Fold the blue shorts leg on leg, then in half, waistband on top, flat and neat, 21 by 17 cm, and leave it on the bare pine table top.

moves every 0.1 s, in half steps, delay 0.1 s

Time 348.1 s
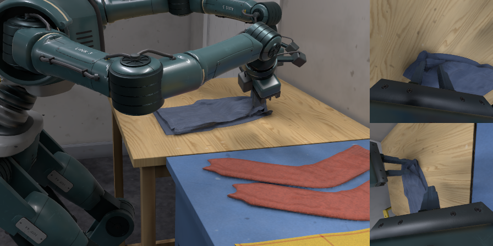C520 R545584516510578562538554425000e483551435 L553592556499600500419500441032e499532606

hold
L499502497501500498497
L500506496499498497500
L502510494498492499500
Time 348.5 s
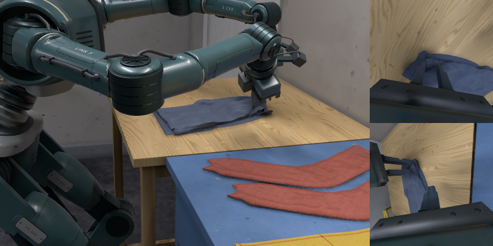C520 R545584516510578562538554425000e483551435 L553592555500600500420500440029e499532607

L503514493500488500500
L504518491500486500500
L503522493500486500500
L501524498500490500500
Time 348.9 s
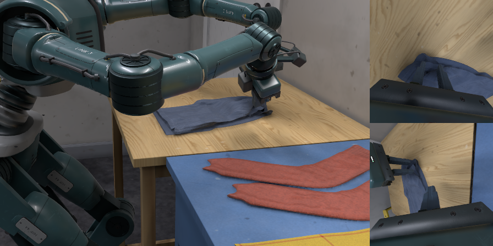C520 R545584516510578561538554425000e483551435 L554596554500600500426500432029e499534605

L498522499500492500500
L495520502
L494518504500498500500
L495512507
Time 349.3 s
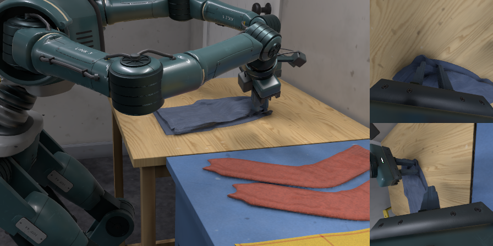C520 R545584516510578562538554425000e483551435 L553600554500600500429500430029e500536605

L496506505
hold
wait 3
L500502500
L500504500
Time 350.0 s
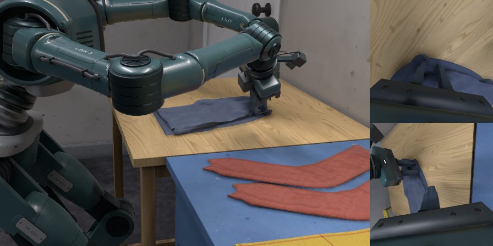C520 R545584516510578562538554425000e483551435 L552601555500600500429500429029e500536607

L500506500
L500506500
hold
L500504500
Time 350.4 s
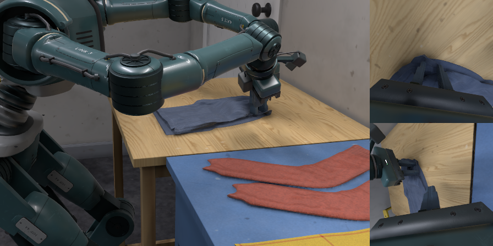C520 R545584516510578562538554425000e483551435 L552602555500600500429500429029e500537606

L500506500
L500506500
hold
L500504500
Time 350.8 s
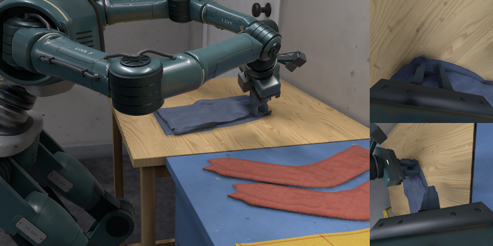C520 R545584516510578562538554425000e483551435 L553603554500600500429500430029e500537606

hold
L500504500
hold
L500506500
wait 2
L500504500500498500492
hold
L500504500500500500500
L501506503500500500492
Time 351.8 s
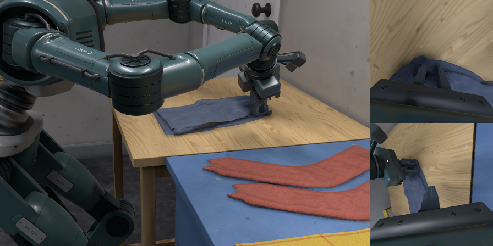C520 R545584516510578562538554425000e483551435 L552603554500600500430500429021e500537606

hold
L501504503500500500495
hold
L501506503501500498497
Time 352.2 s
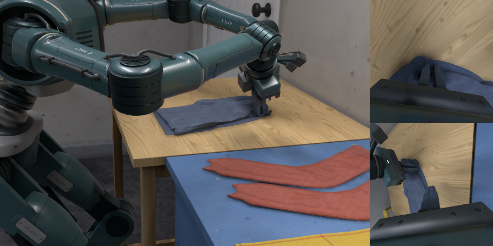C520 R545584516510578562538554425000e483551435 L552603554500600499429500429007e500537606

hold
L501504503502500501497
hold
hold
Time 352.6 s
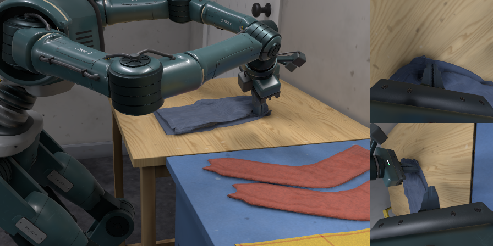C520 R545584516510578562538554425000e483551435 L553603554500600500429500429002e500537606

hold
hold
hold
hold
L501506503
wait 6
L499504502
hold
hold
L501502503500498500500
L501498503500496500500
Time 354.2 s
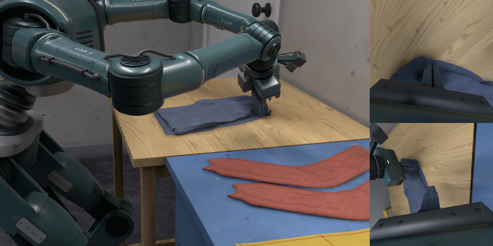C520 R545584516510578562538554425000e483551435 L552603554500600500430500429002e500537606

L503490503500490500500
L504482506500484500500
L507478505500480500500
L509476505500476500500
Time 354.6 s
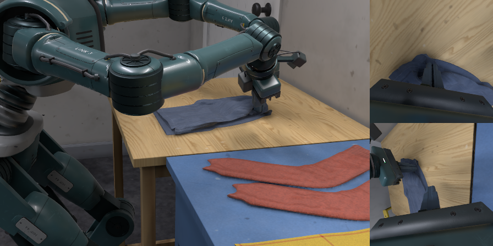C520 R545584516510578562538554425000e483551435 L553600555500600500438500422002e499536606

L509480504500474500500
L509482505500472500500
L511484504500472500500
L511486504498474499500
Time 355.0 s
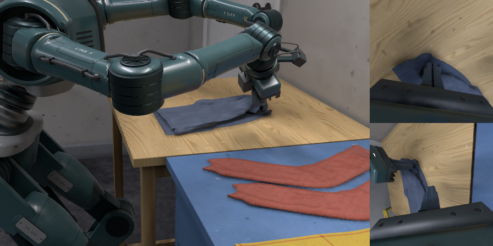C520 R545584516510578561538554425000e483551435 L555596556500600500455500411002e499534605

L511488504500474500500
L510490506500474500500
L511492504500474500500
L513494505500474500500
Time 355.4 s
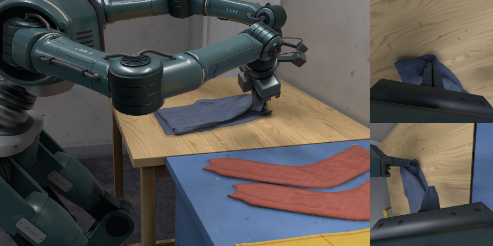C520 R545584516510578562538554425000e483551435 L558594557500600500473500404002e499533604

L511498504500472500500
L510500506498472499500
L510500506496474499500
L511500504494476498500
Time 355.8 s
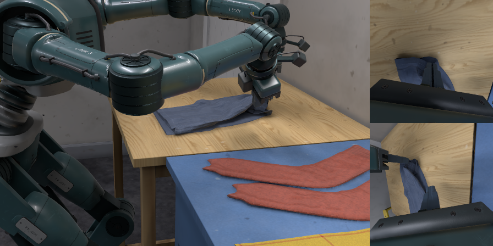C520 R545584516510578561538554425000e483551435 L560593559500600499492499400002e499534603

L511500504494474500500
L510500506492474499500
L510500506492478499500
L509500504494482500500
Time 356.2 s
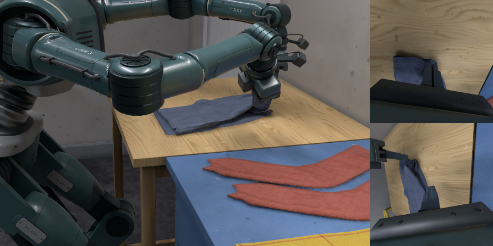C520 R545584516510578561538554425000e483551435 L562593560502600494511494401002e499534605

L506500502496486500500
L502500501496492499500
L502500501498496499500
hold
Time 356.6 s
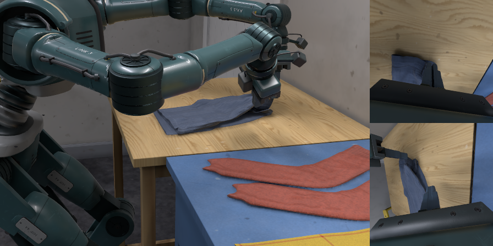C520 R545584516510578561538554425000e483551435 L563593560503600491518491402002e499535606

L500500500
hold
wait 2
L501498498
L500496494498500499500
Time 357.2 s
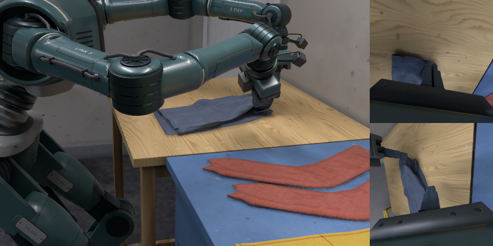C520 R545584516510578562538554425000e483551435 L563593560502600491518491402002e499535605

L501494485494500500500
L503492480490500498500
L504494474488500498500
L503496471486500497500
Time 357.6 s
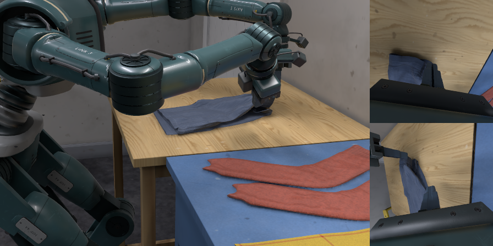C520 R545584516510578562538554425000e483551435 L564592557503599486517486403002e500535605

L502500473484500496500
L500500477486500497500
L500500483491498496500
L500500489494500498500
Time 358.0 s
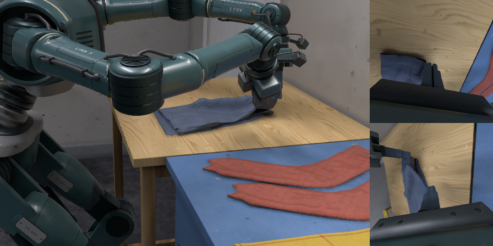C520 R545584516510578561538554425000e483551435 L564592551506597477517476404002e499536607

hold
hold
hold
hold
R494500500500500500540
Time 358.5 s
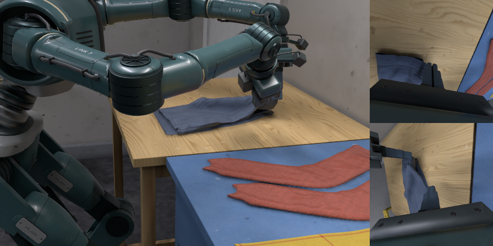C520 R545584516510578562538554425000e483551435 L564592551506597475517475405002e499536607

R484500496497502501500
R471500493492504503500
R459500491485504505500e486476482
R445502492481504505500
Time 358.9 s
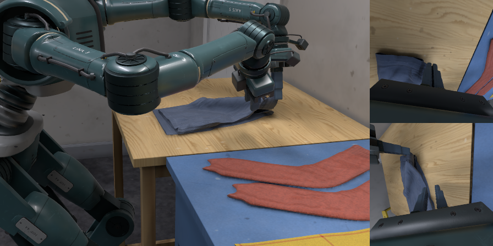C520 R539584515510582557535551421028e481549432 L564592551506597475517475405002e499536607

R437502491480504507500
R436504493478504507500 L501500498
R436502493476504506500
R435502496476504508500
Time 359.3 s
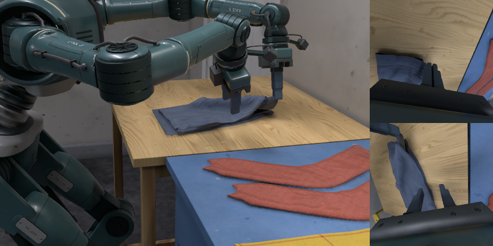C520 R526585513508590542530538413040e478545430 L564592550506597475517475405002e500536607

R434504498474504507500
R437506502472502506500
R438508506472502506500
R439510509472502506500
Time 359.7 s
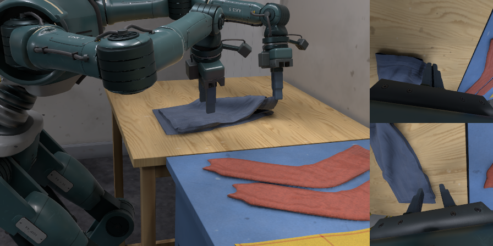C520 R512586513504597523526521406040e481540432 L564592550506597475517475405002e500536607

R439510513474502505500
R446512513474502505500e528476539
R454510513477500504500
R468506511484500502500
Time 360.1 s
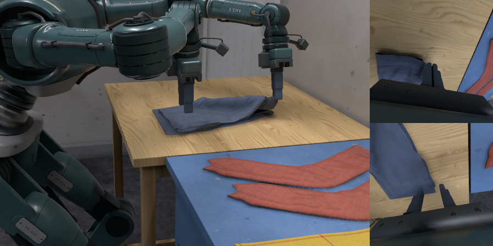C520 R502588516502600506525506403040e485537438 L564592550506597475517475405002e500536607

R480504507490500503500
R490502503
hold
hold
